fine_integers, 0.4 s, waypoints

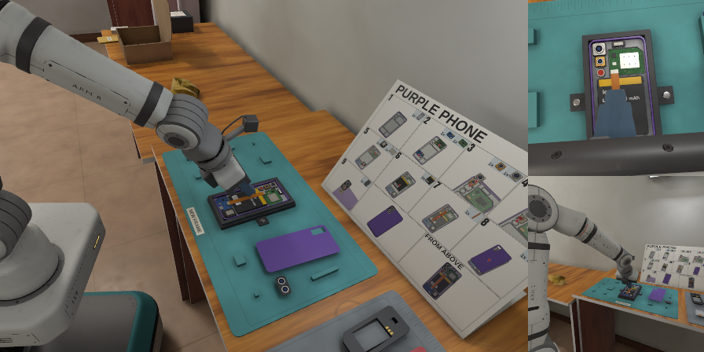R 560 54 42, 50 20 -84, 37 -93 0, 0. Base. Camera 529 -441 513, 9 75 -66, 100 -7 6
56002,5415,4206,-28683,-5481,-8335,0,0,0,0

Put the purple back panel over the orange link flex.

56048,5266,4683,-28627,-5450,-8560,116,3,1,0
